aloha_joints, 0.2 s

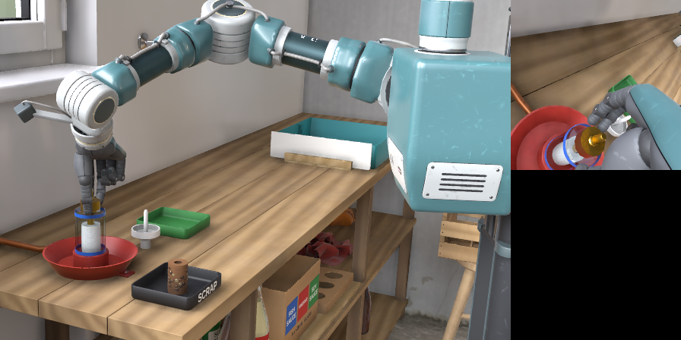R joints 104 17 -118 78 86 -100 144, 602 -120 121, 1 0 -100, 4 -100 0, 46, tips 14 17 125, 24 77 126, 6 77 126, -10 40 64, -21 39 59. Torso joints 622. Base. Camera 306 1106 502, 1 -97 -25, -100 -2 4
[1.823, 0.301, -2.056, 1.356, 1.508, -1.752, 2.506, 0.47, 0.014, 0.017, 0.125, 0.024, 0.077, 0.126, 0.006, 0.077, 0.126, -0.010, 0.040, 0.064, -0.021, 0.039, 0.059, 0.622, 0.000, 0.000, 0.000]

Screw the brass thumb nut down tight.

[1.851, 0.355, -2.068, 1.488, 1.394, -1.664, 2.359, 0.43, 0.015, 0.020, 0.125, 0.024, 0.073, 0.126, 0.006, 0.073, 0.126, -0.010, 0.040, 0.065, -0.021, 0.039, 0.060, 0.622, 0.000, 0.000, 0.000]
